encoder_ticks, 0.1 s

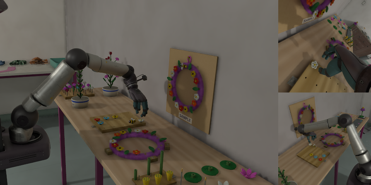R joints 20 42 39 73 -62 86 111, 623 -82 77, 0 0 -100, 8 -100 0, 38, tips 15 20 125, 24 73 126, 6 74 126, -10 40 66, -21 39 59. Torso joints 467. Base. Camera -92 -1206 557, 51 82 -26, 85 -52 3
2273,2526,2491,2876,1346,3023,3311,38,15,20,125,24,73,126,6,74,126,-10,40,66,-21,39,59,467,0,0,2048

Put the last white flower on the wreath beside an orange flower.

2247,2546,2489,2852,1340,3033,3316,38,16,21,125,24,73,126,6,73,125,-10,40,65,-21,39,59,467,0,0,2048
